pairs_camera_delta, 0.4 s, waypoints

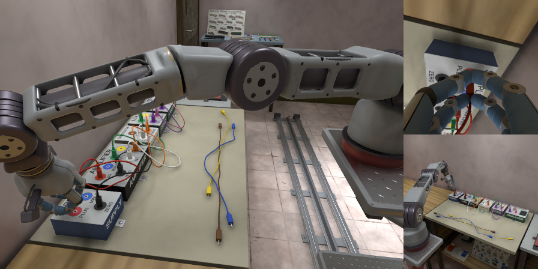R -290 143 566, -6 62 79, -99 6 -13, 0, tips 18 -3 146, 18 5 146, -18 7 146, -18 -9 147. Base. Camera 514, 2 -87 -49

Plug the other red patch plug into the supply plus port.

position x=-1 y=+10 z=+6 rotation rx=+0.0 ry=+0.0 rz=+0.0 thumb thumb_x=+0 thumb_y=+32 thumb_z=-24 index index_x=+0 index_y=-45 index_z=-40 middle middle_x=+0 middle_y=-45 middle_z=-37 ring ring_x=+0 ring_y=+47 ring_z=-40 | base forward=+0 left=+0 turn_left=+0.0
